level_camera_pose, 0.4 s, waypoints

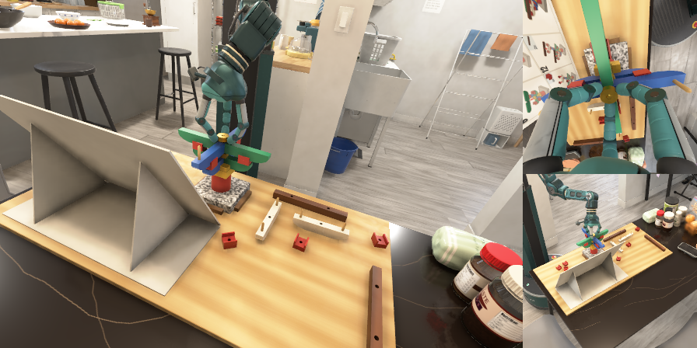R -58 258 558, 0 100 1, 88 -1 48, 25, tips 0 -22 152, 17 10 151, -18 11 151. Base. Camera 444, 6 54 84, 99 -12 0
R485564390500600501588499548025t500500500i500500500m500500500 B500500500

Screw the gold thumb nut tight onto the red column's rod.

R485564390500600500526500597023t500501500i499499500m501499500
